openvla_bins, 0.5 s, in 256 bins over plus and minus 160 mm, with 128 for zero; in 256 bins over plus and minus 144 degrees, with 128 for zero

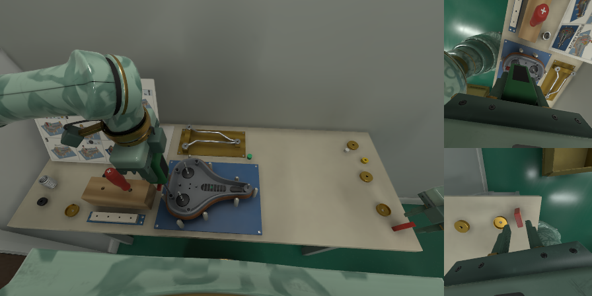R 530 201 525, 0 55 83, 17 82 -54, 32. L -147 40 415, -1 56 83, -1 -83 56, 42. Base. Camera 615, 0 -56 -83

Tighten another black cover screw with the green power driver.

128 128 128 128 128 128 74 127 134 137 128 128 128 73 128 128 128
